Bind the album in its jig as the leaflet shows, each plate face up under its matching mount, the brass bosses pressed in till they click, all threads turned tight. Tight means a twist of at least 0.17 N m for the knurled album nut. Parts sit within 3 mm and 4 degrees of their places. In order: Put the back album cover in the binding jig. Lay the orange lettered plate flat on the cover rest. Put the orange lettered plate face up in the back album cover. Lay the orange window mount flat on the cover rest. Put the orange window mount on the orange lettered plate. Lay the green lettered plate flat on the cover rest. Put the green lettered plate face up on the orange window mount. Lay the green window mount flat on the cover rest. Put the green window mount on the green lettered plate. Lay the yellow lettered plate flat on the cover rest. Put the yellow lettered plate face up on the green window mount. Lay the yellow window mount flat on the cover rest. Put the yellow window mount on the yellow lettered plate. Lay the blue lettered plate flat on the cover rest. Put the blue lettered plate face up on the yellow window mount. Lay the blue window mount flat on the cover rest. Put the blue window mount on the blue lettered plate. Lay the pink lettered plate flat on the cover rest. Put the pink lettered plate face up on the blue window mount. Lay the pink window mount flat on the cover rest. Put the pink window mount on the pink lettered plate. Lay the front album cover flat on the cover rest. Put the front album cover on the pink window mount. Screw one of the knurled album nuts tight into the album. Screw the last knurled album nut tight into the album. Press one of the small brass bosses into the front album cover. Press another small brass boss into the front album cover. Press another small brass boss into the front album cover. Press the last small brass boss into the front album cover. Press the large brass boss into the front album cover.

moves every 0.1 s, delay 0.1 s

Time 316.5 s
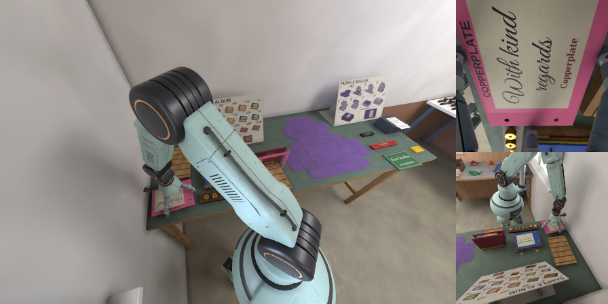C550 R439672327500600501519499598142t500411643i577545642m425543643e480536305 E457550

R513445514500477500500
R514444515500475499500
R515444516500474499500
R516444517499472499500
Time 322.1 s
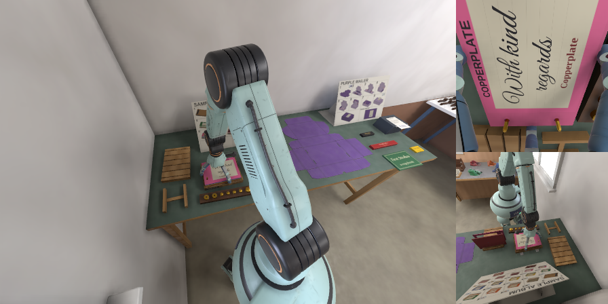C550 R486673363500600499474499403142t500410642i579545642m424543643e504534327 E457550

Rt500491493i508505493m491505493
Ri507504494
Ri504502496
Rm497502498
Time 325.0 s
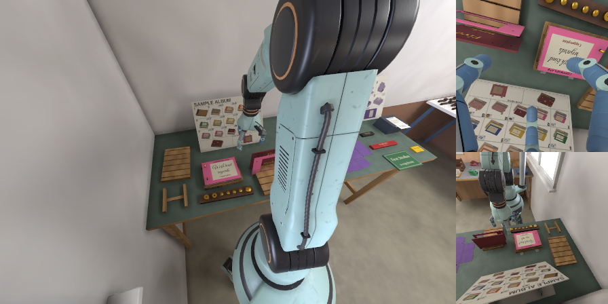C550 R525622373501600500402501519097t500437647i548527647m455526647e529513300 E457550

R536500500500540496500t500509500i490494500m510494500
R535506498500539495500t500510500i490494500m511494500
R535511497500539494500t500510500i489494500m511494500
R534516496500538494500t500510500i489494500m511494500
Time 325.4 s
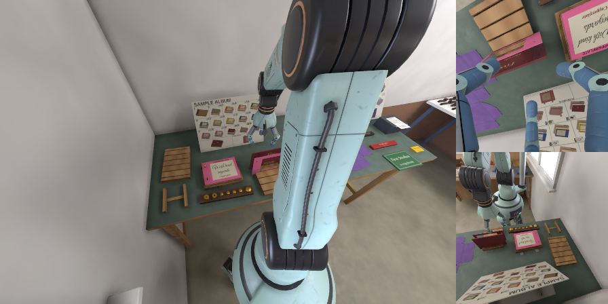C550 R542623373506600498431506572071t500449647i536520647m467519647e533513303 E457550

R529522496501533494500t500512500i489494500m511494500
R523526497502526495500t500512500i489494500m505497500
R513524498501516497500t500512500i495497500m505497500
R505519499500506498500t500513500i495497500
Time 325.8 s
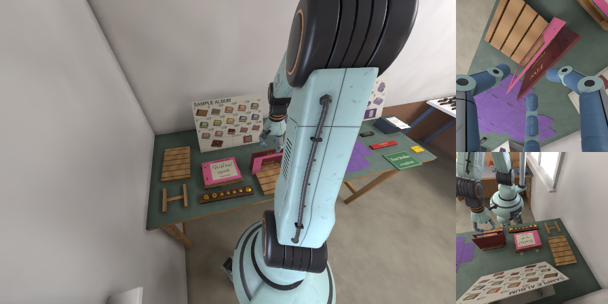C550 R553632371511599495468508595046t500461647i525514647m478513647e535515308 E457550

R501511499t500513500
Rt500508497i488493495m512493495
R500500500t500505500i498499500m501500500
hold
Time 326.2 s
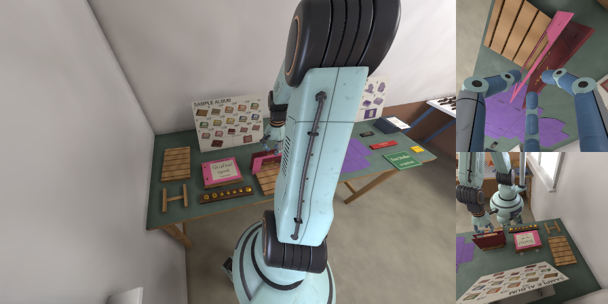C550 R554637371513599494474509596023t500477646i516509645m485509645e536517311 E457550

R500501501m495503502
R500507501
R501513500501500501500
R501516500
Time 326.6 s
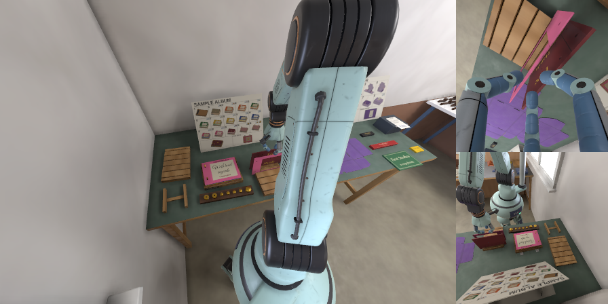C550 R554639371512599495474508596027t500478647i518511647m481511647e536518313 E457550

R501516500i501500500
R500515500
R500512500
R500506499
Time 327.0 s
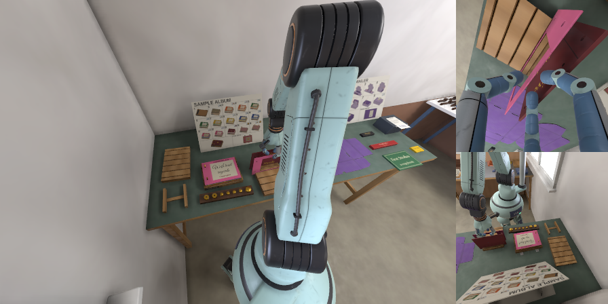C550 R555646371512599495474508596028t500478647i519511647m481511647e536520317 E457550

R500502499
hold
hold
hold
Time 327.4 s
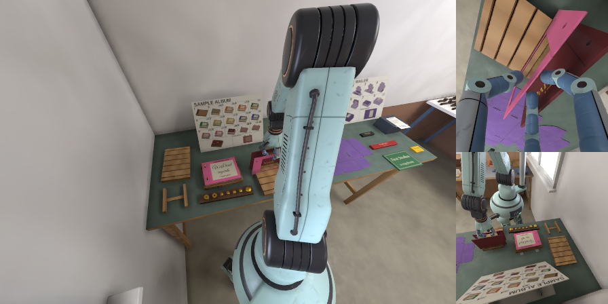C550 R555647371512599495474508596028t500478647i519511647m481511647e536520317 E457550

Rt500506500i495497500m504497500
hold
Rt500506500i495497500m505497500
Rt500506500i495497500m505497500
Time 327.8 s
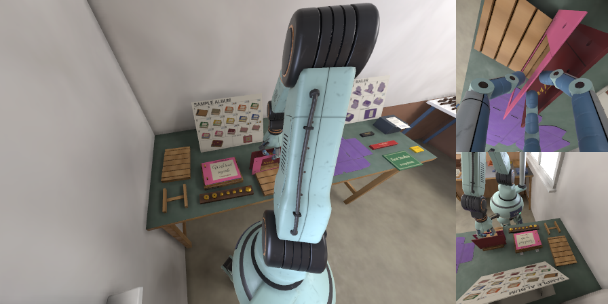C550 R555647371512599495474508596021t500482647i516509647m483510647e536520317 E457550

Rt500506500i495497500m505497500
Rt500506500i495497500m505497500
Rt500506499i494497499m505497499
Rt500501499i494497499m505497499
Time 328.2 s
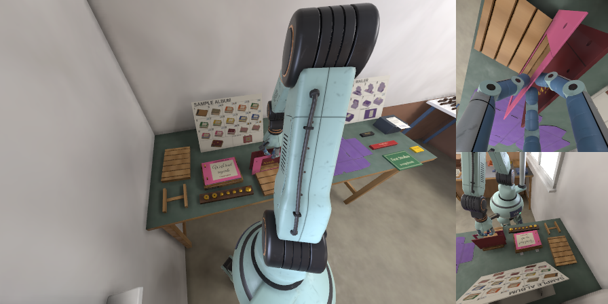C550 R555647371512599495474508596007t500489648i510506647m489506647e536520317 E457550

Ri494497499m505497500
Rt500504498i497498498m502499499
Rt500511495i493495495m507496495
Rt500515493i487492490m513492490
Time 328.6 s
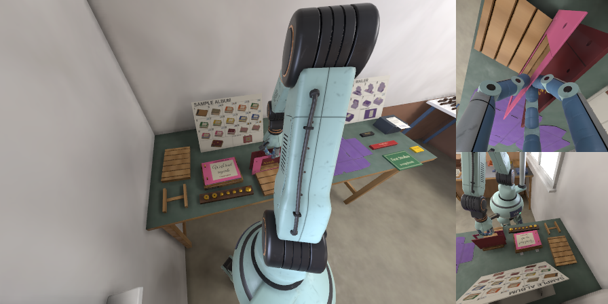C550 R555647371512599495474508596001t500490647i506505646m493505646e536520317 E457550

R500494501t500515492i485490489m515491489
R500483501
R499471501
R499460501t500513493
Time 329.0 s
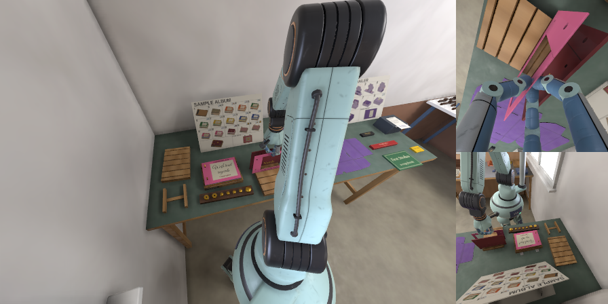C550 R555642371512599495473508596000t500492646i505504646m494504645e536519315 E457550

R500452501
R500446501
R498444502499499499500
R495444502499497499500t500514493
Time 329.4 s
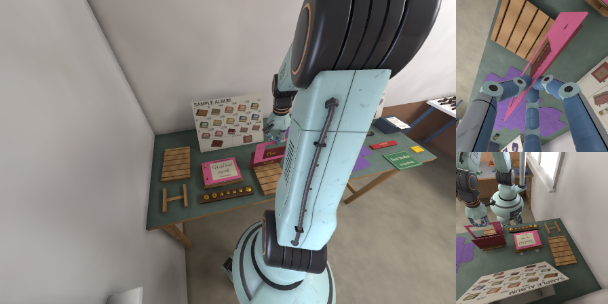C550 R554617372512599496473507596000t500491647i505504646m494504645e534512300 E457550

R482454503498490498500
R462469504497480497500
R447481504496472496500m513491491
R443488504495469496500
